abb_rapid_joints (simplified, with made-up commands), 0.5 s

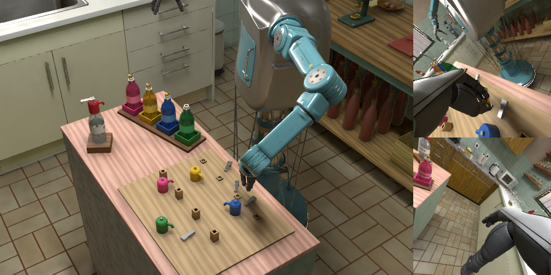R joints 27 122 -38 132 81 -30 39, 357 -426 1124, 0 0 -100, 100 0 0, 96, tips 15 -12 123, 21 106 124, 4 106 125. L joints 21 98 -56 85 142 -69 -124, 250 527 965, 0 1 -100, 0 100 1, 8, tips 15 -35 125, 24 -59 126, 7 -59 125. Torso joints 396. Base. Camera 609 1622 2098, -16 -76 -63, -98 20 0
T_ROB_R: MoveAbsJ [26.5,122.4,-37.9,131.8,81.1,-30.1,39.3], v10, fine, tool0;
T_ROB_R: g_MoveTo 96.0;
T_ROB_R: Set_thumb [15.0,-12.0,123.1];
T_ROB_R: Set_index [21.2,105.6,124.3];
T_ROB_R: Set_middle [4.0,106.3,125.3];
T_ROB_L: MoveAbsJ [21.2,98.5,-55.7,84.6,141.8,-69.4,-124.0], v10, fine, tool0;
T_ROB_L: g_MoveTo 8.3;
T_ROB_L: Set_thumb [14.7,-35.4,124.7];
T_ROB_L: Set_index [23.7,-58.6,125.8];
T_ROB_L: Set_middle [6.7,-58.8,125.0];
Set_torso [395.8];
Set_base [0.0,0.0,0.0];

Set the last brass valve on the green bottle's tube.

T_ROB_R: MoveAbsJ [26.6,122.4,-37.9,131.8,81.2,-30.0,39.3], v10, fine, tool0;
T_ROB_L: MoveAbsJ [23.9,98.7,-44.8,106.2,132.5,-63.1,-97.6], v300, fine, tool0;
T_ROB_L: g_MoveTo 0.0;
T_ROB_L: Set_thumb [14.7,-41.4,122.7];
T_ROB_L: Set_index [23.4,-55.5,125.0];
T_ROB_L: Set_middle [6.6,-56.8,124.3];
Set_base [-0.1,0.1,0.0];
